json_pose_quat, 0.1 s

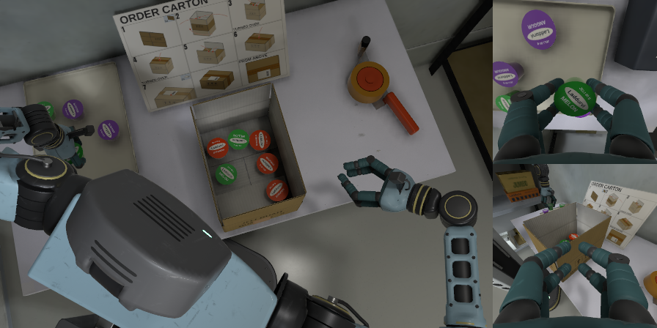R 386 -203 291, 0 91 -41, 100 0 0, 10, tips 19 -13 132, 19 13 131, -19 13 131, -19 -13 131. L 182 430 106, 0 1 -100, -72 -70 -1, 30, tips 19 23 130, 19 -23 131, -19 -25 131, -19 25 131. Base. Camera 85 -115 1250, 23 12 -97, 45 -89 0
{"right": {"position": [0.386, -0.203, 0.291], "rotation": [0.384, -0.593, -0.595, -0.383], "gripper": 0.010, "thumb": [0.019, -0.013, 0.132], "index": [0.019, 0.013, 0.131], "middle": [-0.019, 0.013, 0.131], "ring": [-0.019, -0.013, 0.131]}, "left": {"position": [0.182, 0.430, 0.106], "rotation": [0.006, -0.921, 0.389, 0.001], "gripper": 0.030, "thumb": [0.019, 0.023, 0.130], "index": [0.019, -0.023, 0.131], "middle": [-0.019, -0.025, 0.131], "ring": [-0.019, 0.025, 0.131]}, "base": [0.000, 0.000, 0.000]}

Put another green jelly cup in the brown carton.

{"right": {"position": [0.386, -0.204, 0.291], "rotation": [0.384, -0.593, -0.595, -0.384], "ring": [-0.019, -0.014, 0.131]}, "left": {"position": [0.229, 0.410, 0.154], "rotation": [0.004, -0.921, 0.390, 0.001], "gripper": 0.015, "thumb": [0.019, 0.018, 0.129], "index": [0.019, -0.014, 0.128], "middle": [-0.019, -0.015, 0.128], "ring": [-0.019, 0.014, 0.128]}}
